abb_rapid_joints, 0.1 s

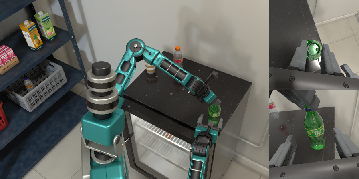R joints 44 -1 -57 86 -149 33 7, 513 214 123, 50 84 -22, 86 -52 0, 78. L joints -49 134 43 106 -104 58 79, 553 288 168, 56 18 -81, 30 -95 0, 30. Torso joints 205. Camera 159 -593 1230, 2 70 -71, 98 -14 -11
T_ROB_R: MoveAbsJ [44.2,-0.8,-56.8,86.3,-148.9,33.3,6.6], vmax, fine, tool0;
T_ROB_R: g_MoveTo 78.1;
T_ROB_L: MoveAbsJ [-48.6,134.1,43.4,106.2,-103.5,57.9,79.0], vmax, fine, tool0;
T_ROB_L: g_MoveTo 30.4;
Set_torso [205.5];

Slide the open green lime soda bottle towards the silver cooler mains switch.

T_ROB_L: g_MoveTo 26.4;
